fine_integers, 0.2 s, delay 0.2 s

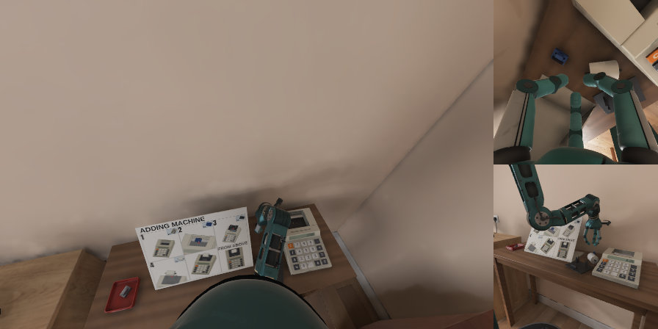R 465 -62 103, 4 4 -100, -95 -32 -5, 27, tips 0 -22 152, 19 11 152, -18 11 152. Base. Head 3 45. Camera 112 3 858, 71 3 -70, 4 -100 0
46460,-6153,10303,-25041,17941,-141,2684,0,-2206,15220,1911,1104,15239,-1822,1052,15202,0,0,0,440,7794

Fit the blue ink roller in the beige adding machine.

51019,-4942,7333,-24834,19253,-87,2708,0,-2213,15220,1926,1097,15235,-1852,1038,15207,-12,1,0,441,7798
